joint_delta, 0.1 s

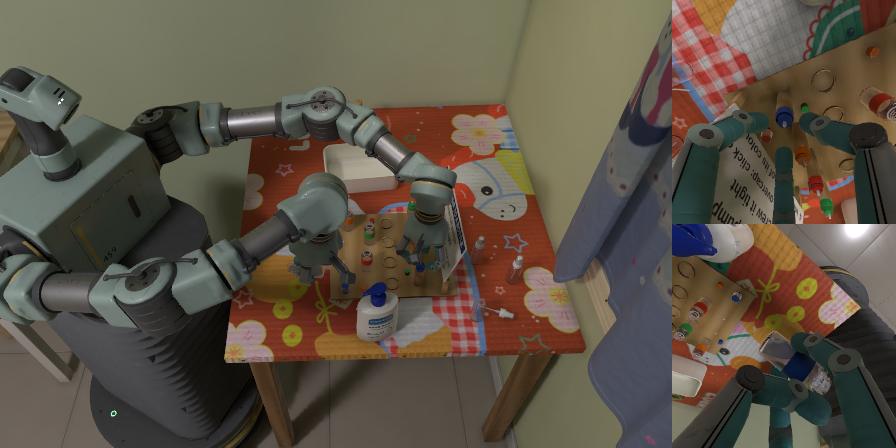R joints 107 -7 -90 56 -104 121 -13, 484 117 248, -20 8 -98, -78 -61 11, 28, tips 0 28 102, 19 5 151, -18 4 150. L joints 100 34 -110 55 -106 100 -154, 634 334 112, 0 1 -100, -80 -61 0, 33, tips 0 25 146, 21 -12 147, -21 -12 147. Torso joints 254. Base. Camera 836 -369 1102, -33 54 -77, 87 48 -3

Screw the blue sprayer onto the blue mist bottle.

R550408399403496569230485t500500500i481496493m518496493 L500500500500500500500501t500500500i499501500m500500500 B500500500
